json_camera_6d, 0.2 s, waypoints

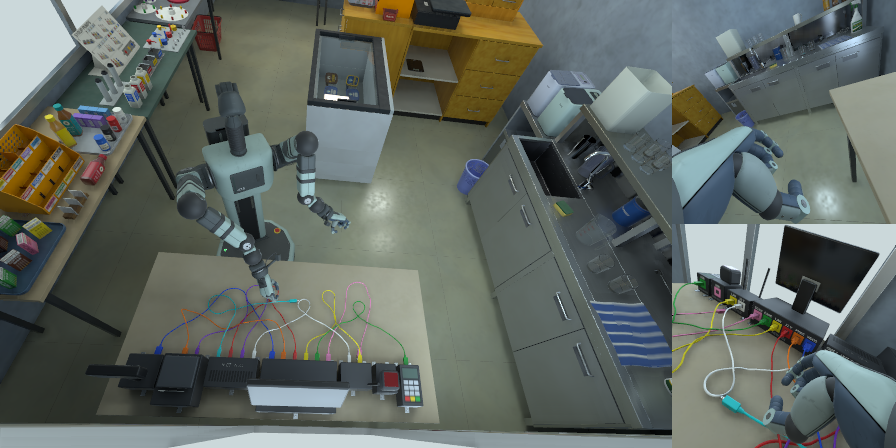R -240 287 1259, 36 48 80, 8 84 -54, 9, tips 15 24 90, 15 55 91, 5 36 62, -8 33 56. L 22 34 1430, 9 82 57, -87 35 -36, 22, tips 14 -16 90, 14 -63 91, 5 -36 62, -8 -34 55. Base. Camera 1336, 12 -55 -83
{"right": {"position": [-0.240, 0.287, 1.259], "rotation": [0.928, -0.257, -0.269, 0.077, 0.839, -0.538], "gripper": 0.009, "thumb": [0.015, 0.024, 0.090], "index": [0.015, 0.055, 0.091], "middle": [0.005, 0.036, 0.062], "ring": [-0.008, 0.033, 0.056]}, "left": {"position": [0.022, 0.034, 1.430], "rotation": [0.489, 0.458, -0.742, -0.867, 0.347, -0.357], "gripper": 0.022, "thumb": [0.014, -0.016, 0.090], "index": [0.014, -0.063, 0.091], "middle": [0.005, -0.036, 0.062], "ring": [-0.008, -0.034, 0.055]}, "base": [0.000, 0.000, 0.000]}

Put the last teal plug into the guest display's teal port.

{"right": {"position": [-0.235, 0.292, 1.270], "rotation": [0.928, -0.257, -0.269, 0.077, 0.839, -0.538], "gripper": 0.013, "thumb": [0.014, 0.021, 0.090], "index": [0.014, 0.057, 0.091], "middle": [0.005, 0.037, 0.062], "ring": [-0.008, 0.034, 0.056]}, "left": {"position": [0.022, 0.034, 1.430], "rotation": [0.489, 0.458, -0.742, -0.867, 0.347, -0.357], "gripper": 0.021, "thumb": [0.014, -0.015, 0.090], "index": [0.013, -0.063, 0.091], "middle": [0.005, -0.037, 0.063], "ring": [-0.008, -0.034, 0.055]}, "base": [0.000, 0.000, 0.000]}
